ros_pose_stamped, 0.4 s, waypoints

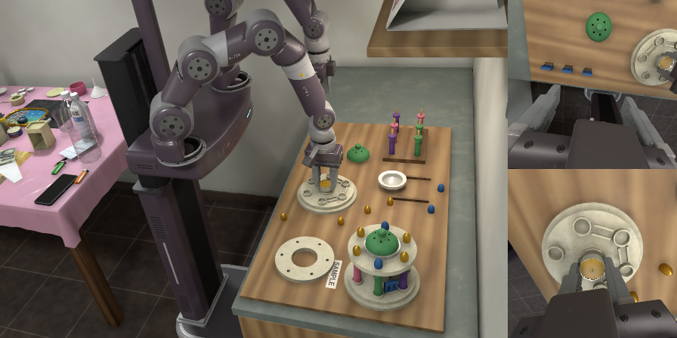R 393 -23 60, -1 0 -100, 100 -6 -1, 37. L 347 178 222, 0 0 -100, -4 -100 0, 94. Base. Camera 673 -1109 944, -34 74 -58, 94 31 -14
right_pose: {position: {x: 0.3934, y: -0.0230, z: 0.0601}, orientation: {x: -0.728, y: -0.685, z: 0.003, w: 0.001}}
right_gripper: {position: 0.0366}
left_pose: {position: {x: 0.3475, y: 0.1778, z: 0.2216}, orientation: {x: 1.000, y: -0.019, z: 0.000, w: 0.001}}
left_gripper: {position: 0.0940}
base: {forward: 0.0000, left: 0.0000, turn_left: 0.000}

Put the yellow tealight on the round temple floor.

right_pose: {position: {x: 0.3941, y: -0.0213, z: 0.0529}, orientation: {x: -0.731, y: -0.683, z: 0.002, w: 0.001}}
right_gripper: {position: 0.0340}
left_pose: {position: {x: 0.3472, y: 0.1779, z: 0.2217}, orientation: {x: 1.000, y: -0.025, z: -0.002, w: -0.002}}
base: {forward: 0.0000, left: 0.0001, turn_left: 0.000}
